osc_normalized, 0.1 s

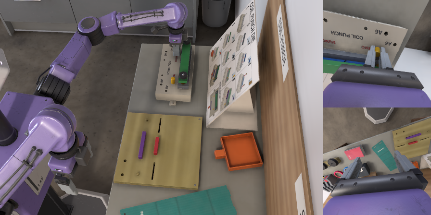R 346 -101 354, 0 1 -100, 1 100 1, 94. L 433 650 45, 0 0 -100, -11 99 0, 15. Base. Camera 677 -423 1148, -18 56 -81, 97 23 -6

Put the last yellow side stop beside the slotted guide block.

[0.000, 0.000, 0.000, 0.000, 0.000, 0.000, -1.00, 0.000, 0.000, 0.000, 0.000, 0.000, 0.000, 0.44, 0.000, 0.000, 0.000]
